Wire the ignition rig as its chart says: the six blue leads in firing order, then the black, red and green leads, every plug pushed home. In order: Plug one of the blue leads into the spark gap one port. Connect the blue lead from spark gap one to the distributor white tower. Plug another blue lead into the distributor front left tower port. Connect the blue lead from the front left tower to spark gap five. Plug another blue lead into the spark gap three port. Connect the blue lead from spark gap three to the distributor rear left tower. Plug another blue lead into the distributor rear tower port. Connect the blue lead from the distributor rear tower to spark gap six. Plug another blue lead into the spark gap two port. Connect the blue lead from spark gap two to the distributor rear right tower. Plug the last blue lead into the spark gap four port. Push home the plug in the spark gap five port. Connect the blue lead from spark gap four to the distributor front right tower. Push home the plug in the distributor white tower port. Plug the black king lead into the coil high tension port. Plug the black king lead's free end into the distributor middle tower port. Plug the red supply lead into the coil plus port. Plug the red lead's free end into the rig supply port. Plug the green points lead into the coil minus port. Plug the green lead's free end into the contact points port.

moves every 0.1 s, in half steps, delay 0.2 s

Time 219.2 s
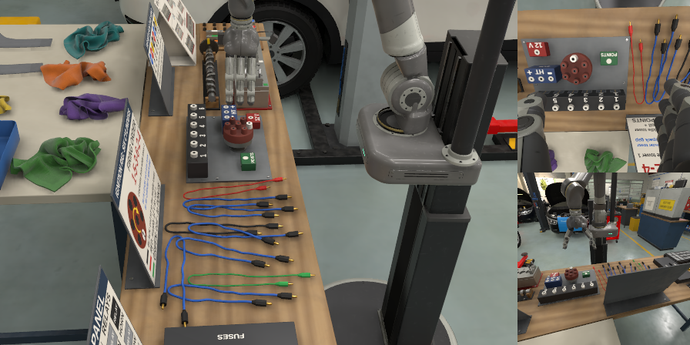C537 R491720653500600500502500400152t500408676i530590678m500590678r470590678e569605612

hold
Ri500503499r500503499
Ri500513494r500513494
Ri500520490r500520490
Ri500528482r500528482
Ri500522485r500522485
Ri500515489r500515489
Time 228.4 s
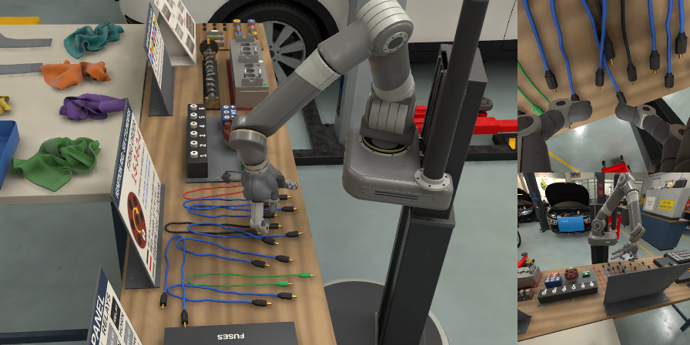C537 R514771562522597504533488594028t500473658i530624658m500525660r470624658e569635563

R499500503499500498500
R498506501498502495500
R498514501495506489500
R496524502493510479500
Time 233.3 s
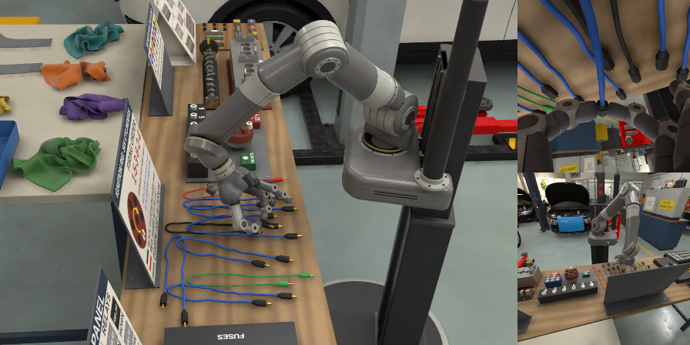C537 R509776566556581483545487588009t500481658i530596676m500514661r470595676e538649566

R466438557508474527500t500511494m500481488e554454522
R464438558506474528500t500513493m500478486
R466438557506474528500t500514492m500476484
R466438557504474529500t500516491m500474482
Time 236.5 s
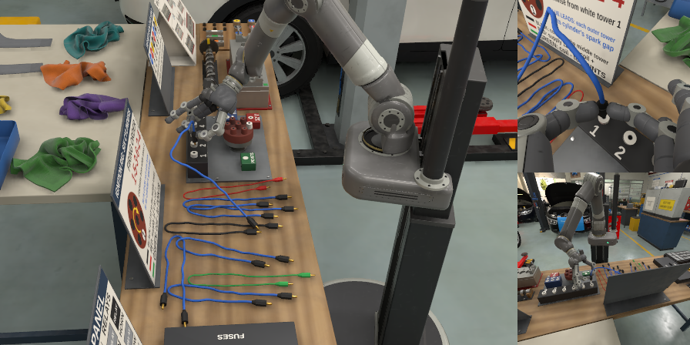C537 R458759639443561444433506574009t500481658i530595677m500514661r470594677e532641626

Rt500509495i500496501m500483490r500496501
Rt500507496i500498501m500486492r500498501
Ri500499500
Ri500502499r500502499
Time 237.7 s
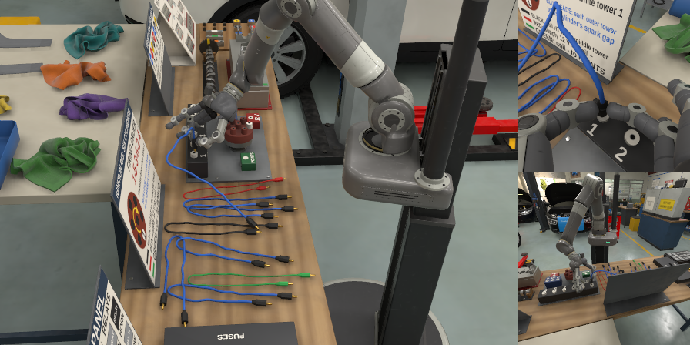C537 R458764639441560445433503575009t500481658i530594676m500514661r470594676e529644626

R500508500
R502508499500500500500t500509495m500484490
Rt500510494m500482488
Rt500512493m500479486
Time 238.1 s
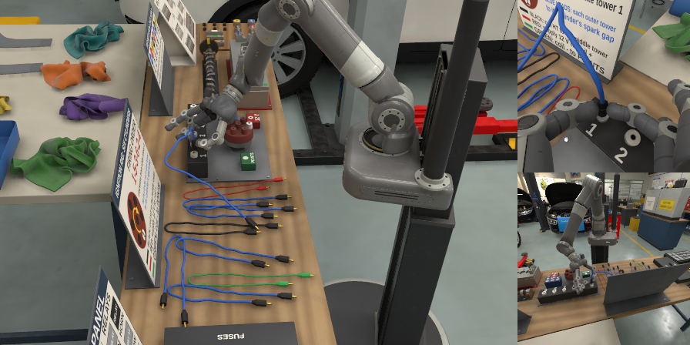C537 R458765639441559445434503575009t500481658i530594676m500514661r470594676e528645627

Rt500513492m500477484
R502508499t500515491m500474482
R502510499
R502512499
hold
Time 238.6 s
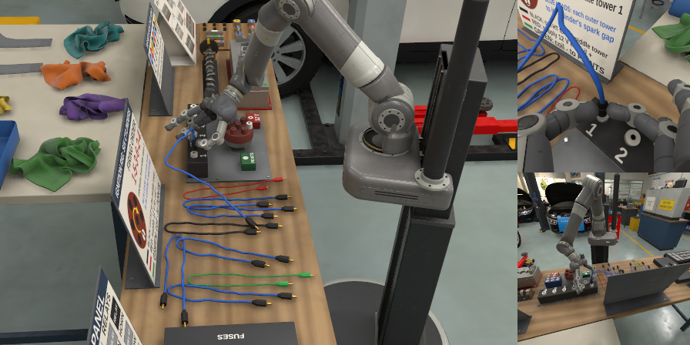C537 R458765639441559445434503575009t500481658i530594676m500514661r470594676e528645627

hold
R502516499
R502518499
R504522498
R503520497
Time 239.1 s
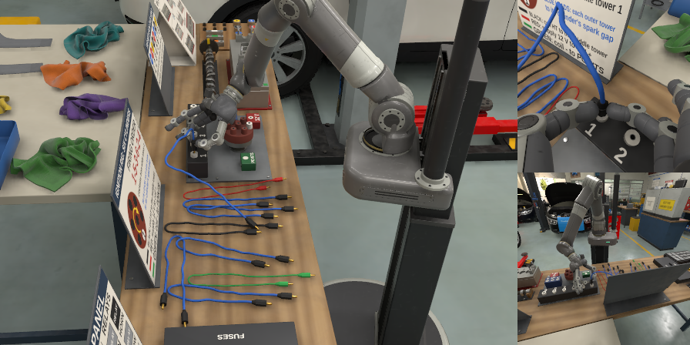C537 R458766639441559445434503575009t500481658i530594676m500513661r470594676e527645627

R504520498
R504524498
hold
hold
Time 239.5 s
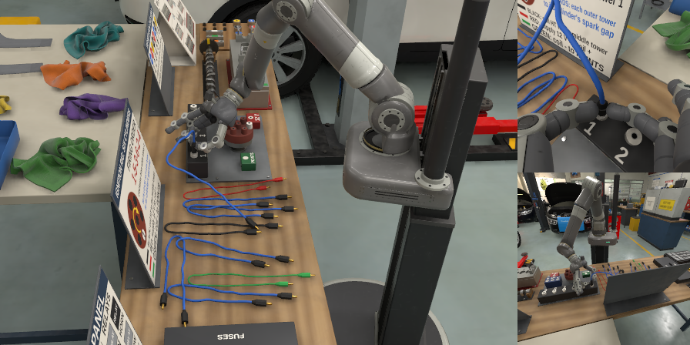C537 R457769639441559445434503575009t500481658i530594676m500513660r470594676e526647628

R504512498
R504508498
R504504498
R504500498
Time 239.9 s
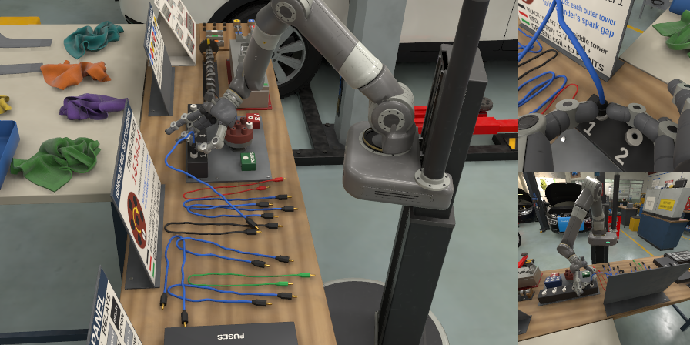C537 R457769639441559445434503575009t500481658i530594676m500513660r470594676e526647628

hold
hold
Rt500514492m500478486
Rt500506497m500490495
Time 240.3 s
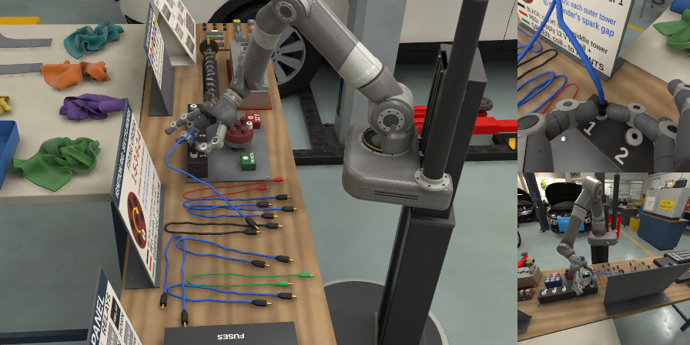C537 R457769639441559445434503575009t500481658i530594676m500513660r470594676e526647628

Rt500499500m500500501
Rt500498500m500502500
Rt500496500m500503500
Rt500495500m500504499
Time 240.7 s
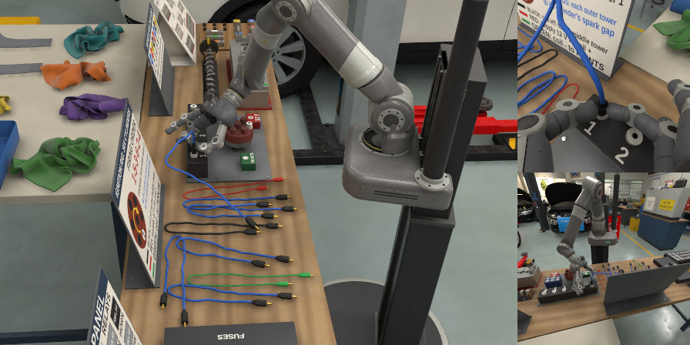C537 R458769639441559445434503575010t500481659i530594676m500514661r470594676e526647628

Rt500490500i500513494m500512499r500513494
Rt500484501i500517491m500518499r500517491
Ri500521487m500517501r500517490
Ri500518487r500514490
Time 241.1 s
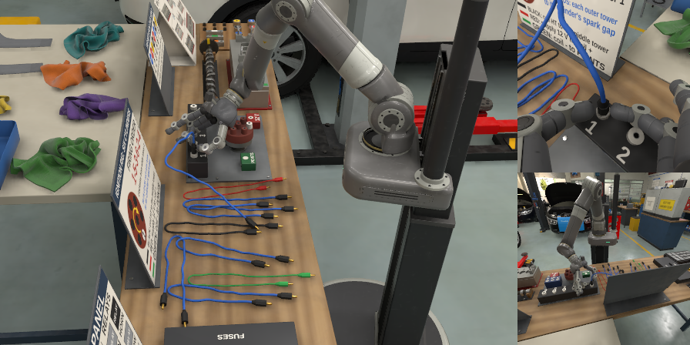C537 R458769639441559445434503575024t500474659i530600674m500521660r470600674e526647628

Ri500514489r500513490
Ri500509493r500512491
Ri500505496
R501496502
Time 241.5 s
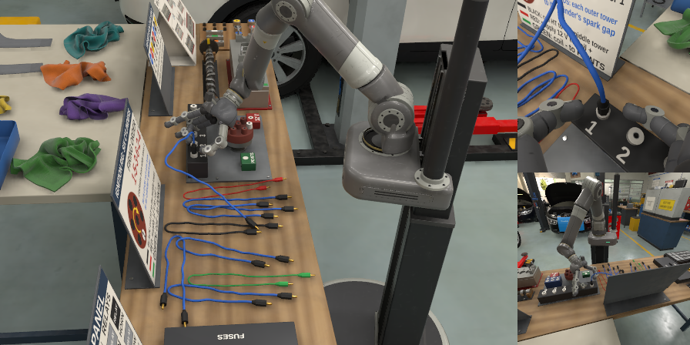C537 R458769639441559445434503575049t500463659i530621660m500535661r470618662e526647628

R503490503r500501499
R508478507
R514468511
R522456519
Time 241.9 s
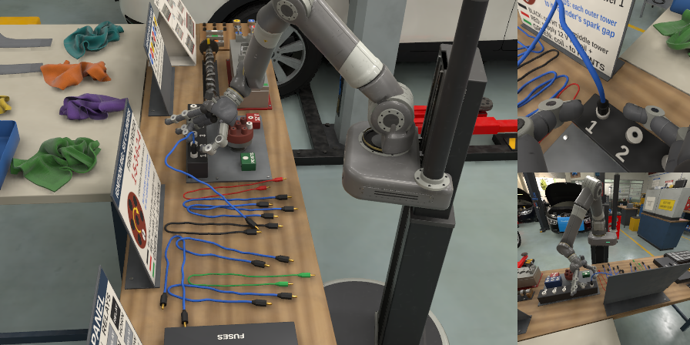C537 R458767640441559445434503575050t500462660i530625657m500535661r470624658e527646628

R529448526
R538442536
R545442541
R548440544
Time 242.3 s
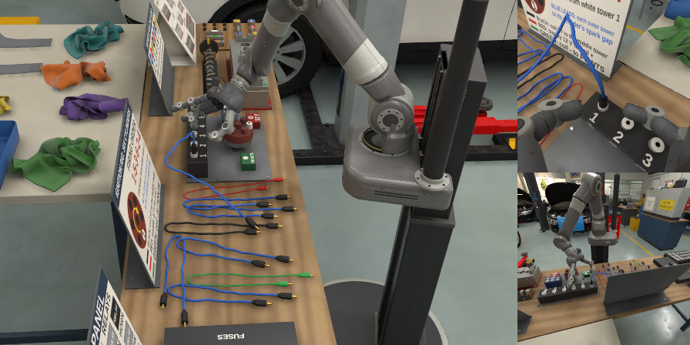C537 R464757645441559445434503575050t500462660i530625657m500535661r470624657e534640628

R548442544
R538454536
R525470526
R510484513
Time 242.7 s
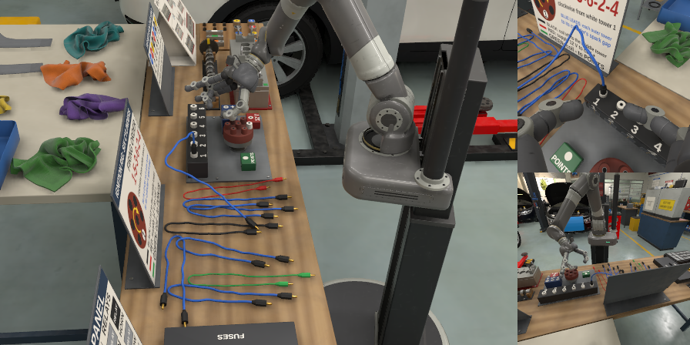C537 R474744654441559446434503575050t500462660i530625657m500535661r470624657e545633630

hold
R502500499
hold
R500500500e493504494
Re484506488
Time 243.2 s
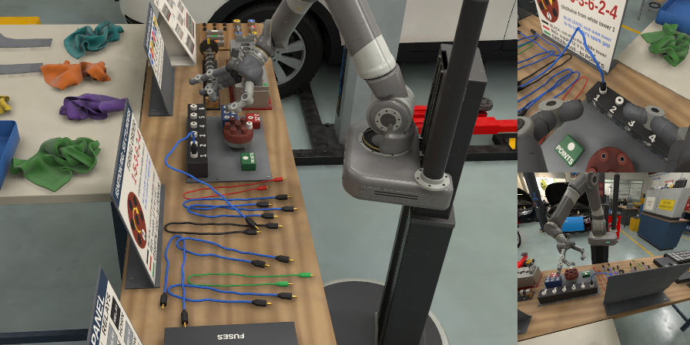C537 R476741656441559445434503575050t500462660i530625657m500535661r470624657e548631631

Re476510480
Re470512476
Re469516475
Re466518474
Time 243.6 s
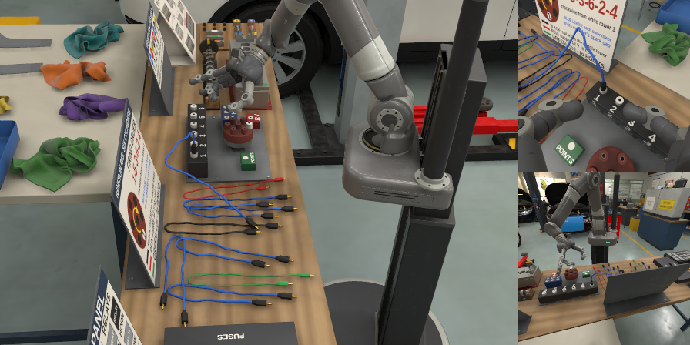C537 R476741656441559445434503575050t500462660i530625657m500535661r470624657e545632629

Re466520474
Re464522474
Re464524473
Re464526473
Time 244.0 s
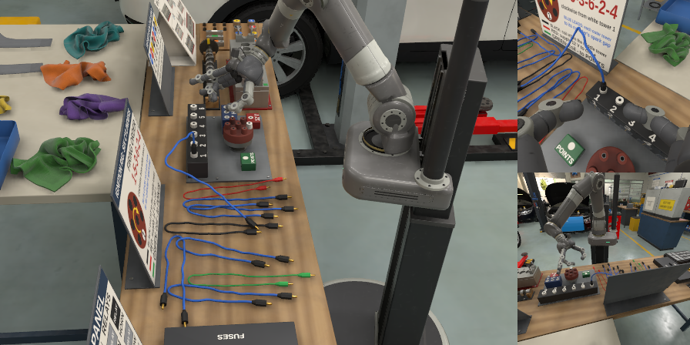C537 R476741656441560445434503575050t500462660i530625657m500535661r470624657e538636623

Re464528473
Re463530475
Re463534475
Re465536476
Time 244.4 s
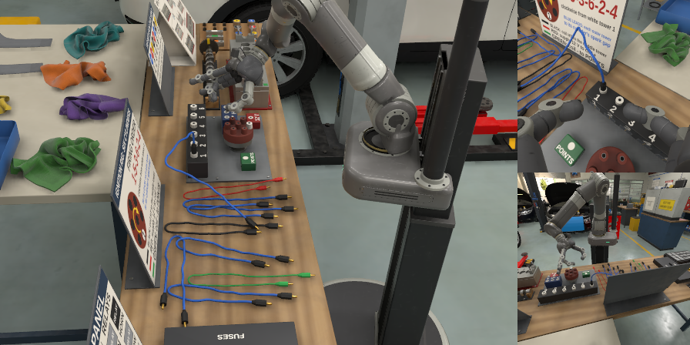C537 R476741656441560445434503575050t500462660i530625657m500535661r470624657e530641616

Re465536476
Re466536478
Re467538480
R498500496t500505498m500495499e472536477
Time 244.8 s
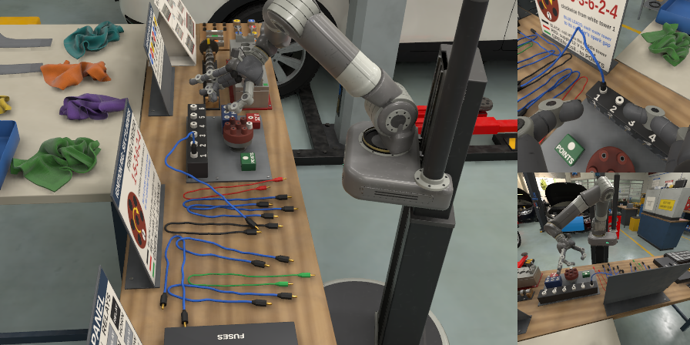C537 R476741656441560445434503575050t500462660i530625657m500535661r470624657e523649610

R489492485502502499500t500503499m500497499e485524463
R476482471503506497500t500505499i500498501m500493498r500497502e500510441
R464472450507510492500t500502499i500500499m500496499r500500499e520494412
R460464435510512489500t500508499i500501499m500495500r500501499e541482392
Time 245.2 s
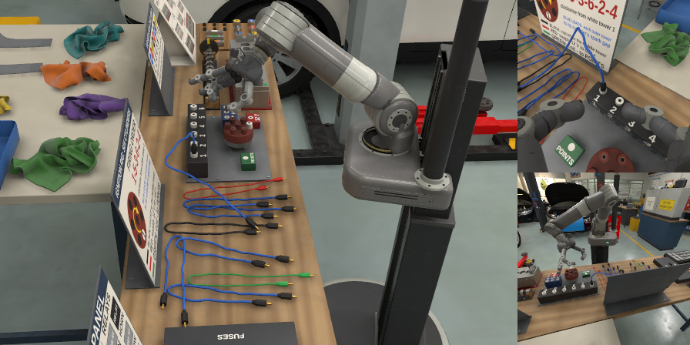C537 R475741655441560446434503575045t500464659i530625657m500532661r470624657e517656603

R479458428515508485500m500495500e557478389
R506456431518502481500t500505499i500500501m500495498r500500501
R533454437521496478500t500509497i500494505m500486494r500495504
R552460440523494472500t500499500i500499501m500499500r500500501
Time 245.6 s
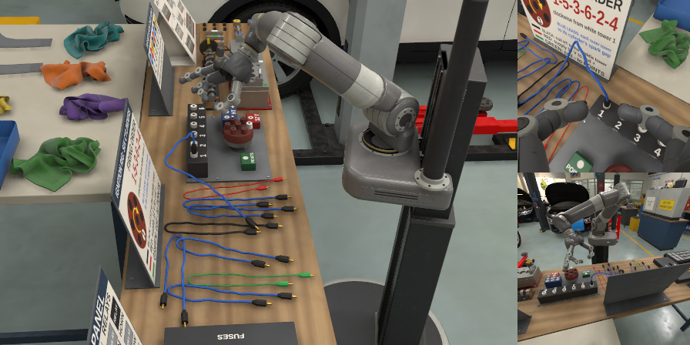C537 R469734642444569455440502580034t500470658i530625656m500527660r470625657e525653582

R565468445521496473500t500503499i500497503m500493499r500497502e562512409
R573476452517502475500t500498502i500503497m500506504r500503497e558520415
R581486461513512479500m500504502e556530420
R591496468508522483500t500499501r500503498e555538423
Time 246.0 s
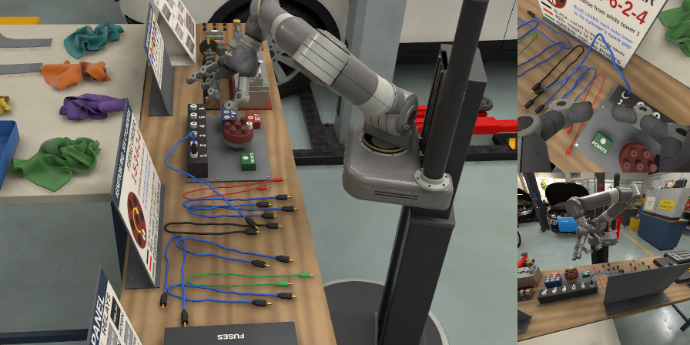C537 R480725629458585468439500579023t500474657i530623659m500520658r470622659e539654559

R597502472507526486500e553544428
R598506474505528487500e551550433
R594508475503528488500
R587506479502526486500
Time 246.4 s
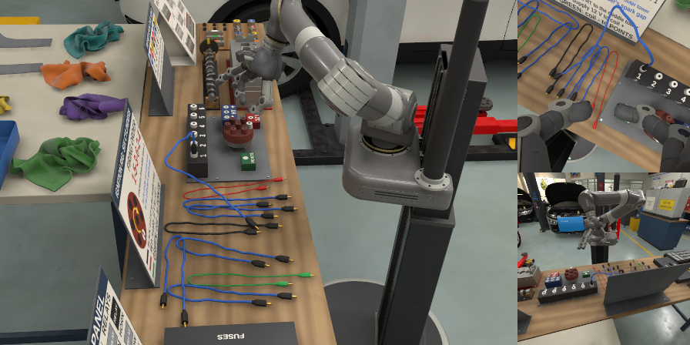C537 R499723622464591481452499588027t500473658i530624657m500524660r470626656e552663541

R568504485503520488500
R544504491500514491500
R520504495
hold
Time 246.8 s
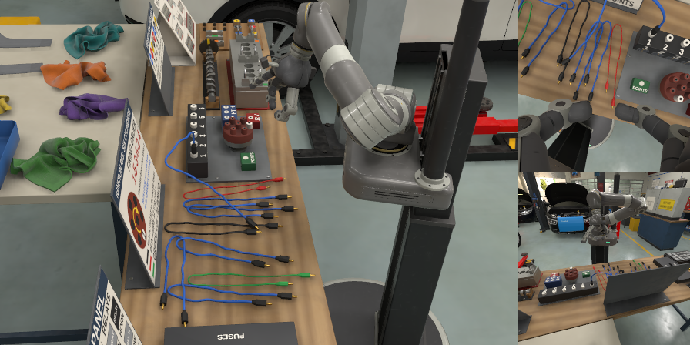C537 R517724618468594491470499595028t500473658i530624657m500524660r470625657e564674529

hold
R501500502501500497500
hold
R500500500
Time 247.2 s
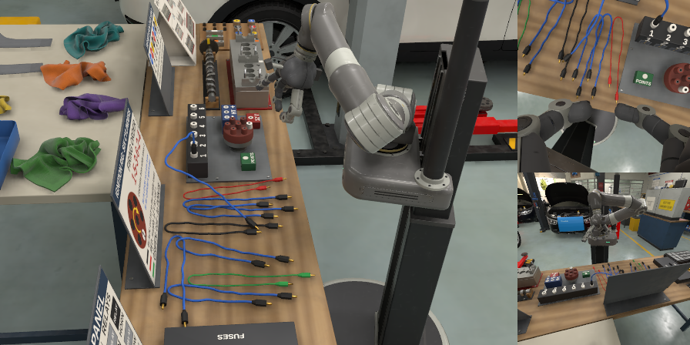C537 R520724617470595491473500596028t500473658i530624657m500524660r470625657e565675528

R489494494501504497500
R474486485503508492500
R451474474505516487500
R429464464507522481500
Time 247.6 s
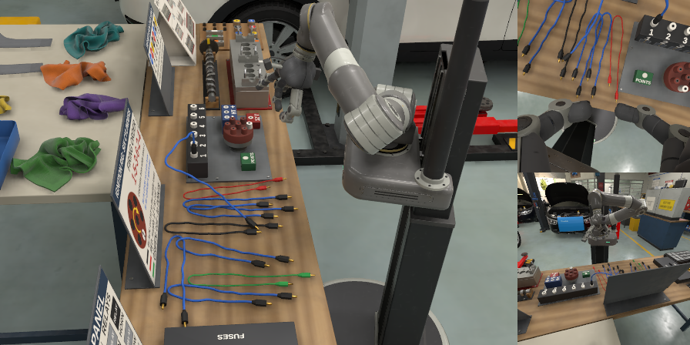C537 R519724617471595493474500597028t500473658i530624657m500524660r470625657e564676528

R415458457507524477500e464530503
R412458454506526475500
R415466453505528476500
R422480449504530479500
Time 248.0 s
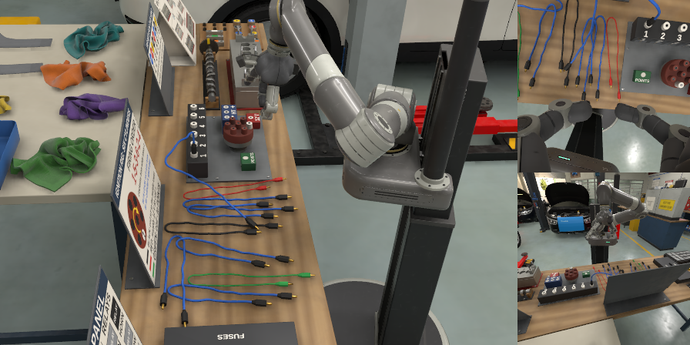C537 R505716609484599501489497599028t500473658i530624657m500524660r470625657e559683527

R440506444501530482500e483494510
R458534440500532485500e501494502
R486560445498532490500e508518490
R510578454499530492500e517536479
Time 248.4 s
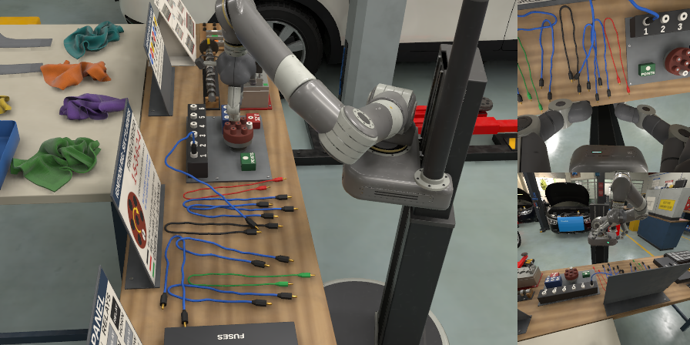C537 R489713598503600507511493599028t500473658i530624657m500524660r470625657e552683530

R527590462499528492500
R537592466497528493500
R541596469496530491500e526556475
R539596469496530491500e528550479
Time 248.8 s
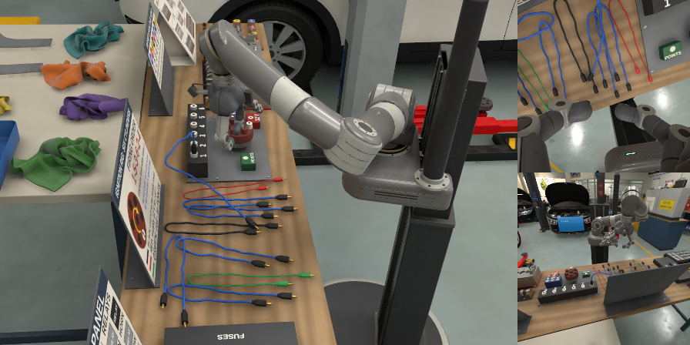C537 R490729587513599505534491594028t500473658i530624657m500524660r470625657e556690526

R539596469496528491500e529550481
R539594469497528493500e529556482
R533590472497524493500e527552486
R526582480498520495500e522544490
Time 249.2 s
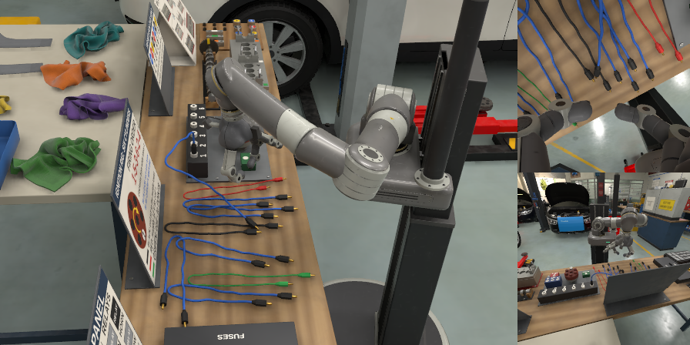C537 R499750580520598499553490584028t500473658i530624657m500524660r470625657e561703521

R517562488497512497500
R508538494497504499500
R502518499
R500506500500500500500
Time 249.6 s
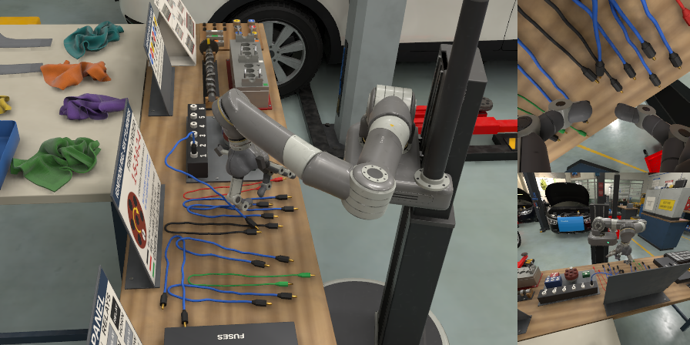C537 R505768575523597494565489575028t500473658i530624657m500524660r470625657e566714519

hold
hold
R497510503498500496500
R493526508495498494500
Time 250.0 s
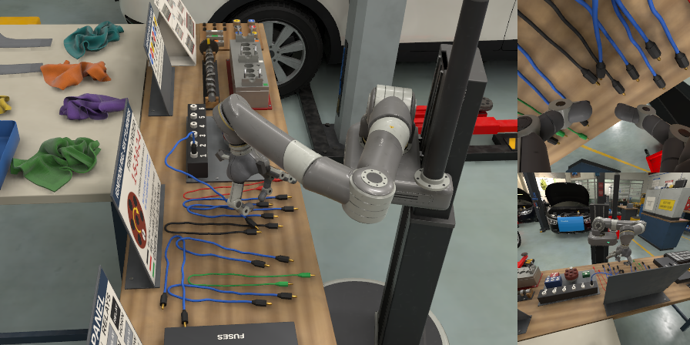C537 R505770574523597493565490575028t500473658i530624657m500524660r470625657e566716519

R490544511491498491500
R489556514491498489500
R489556514491498491500
R490550511495498494500
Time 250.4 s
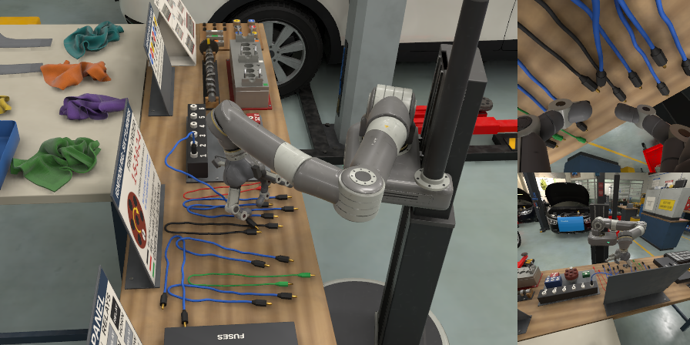C537 R504778576529595489564489576028t500473658i530624657m500524660r470625657e561716521

R493538508
R496528506
R500516504
R501508502
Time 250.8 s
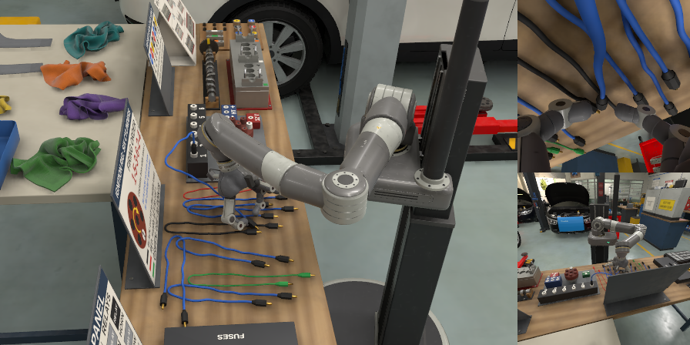C537 R502788578534593487562489577028t500473658i530624657m500524660r470625657e554721524

R500504500
hold
hold
hold
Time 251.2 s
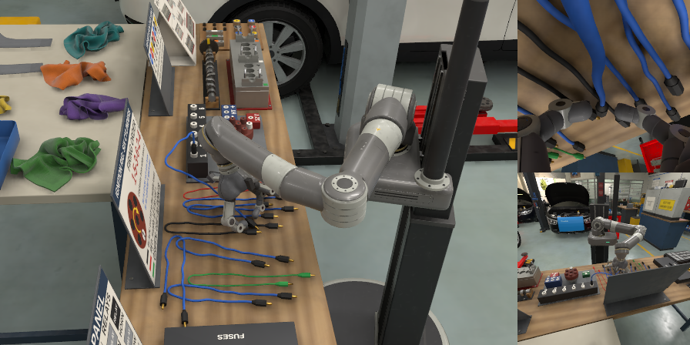C537 R502790579533593487562489577028t500473658i530624657m500524660r470625657e554724524

Rt500507500m500495500
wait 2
Rt500504500m500495500
Rm500495500
Rt500502500
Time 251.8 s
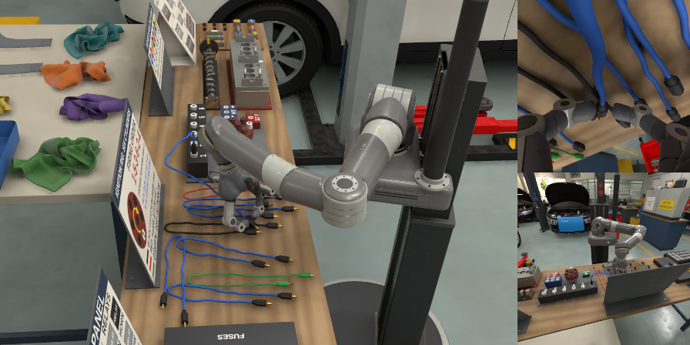C537 R502790579533593487563489577018t500479658i530624657m500520660r470625657e554724524

Rt500503499m500495500
Rt500499499m500499500
Rt500503497i500497503m500493496r500498502
Rt500507495i500495505m500487492r500494505
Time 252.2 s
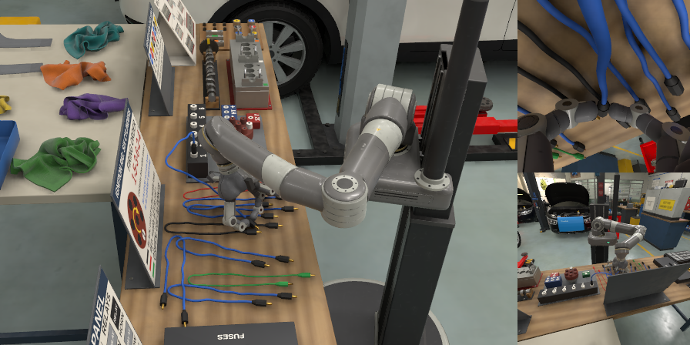C537 R502789579533593487563489577012t500481658i530624657m500516660r470625657e554724524

Rt500511494i500493506m500483490r500491508
Ri500492506r500491507
R500496500t500511495i500492506m500484492r500492506
R500492500t500507497i500492506m500490495r500492506
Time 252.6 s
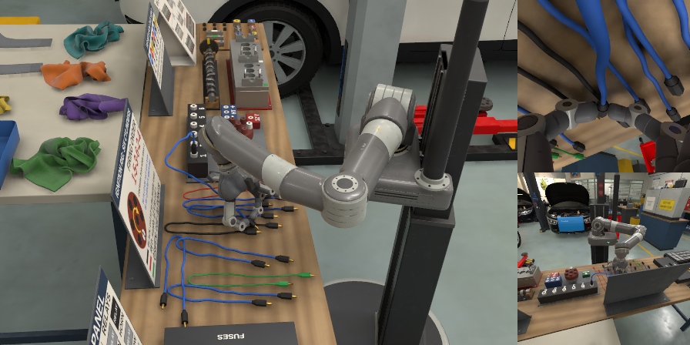C537 R502789579533593487563489577010t500481657i530621661m500514659r470620661e554724524

R502488499i500492505m500489495r500492505
R504482498i500492505m500489494r500492505
R503478497i500492505
R503478497i500492505r500493504
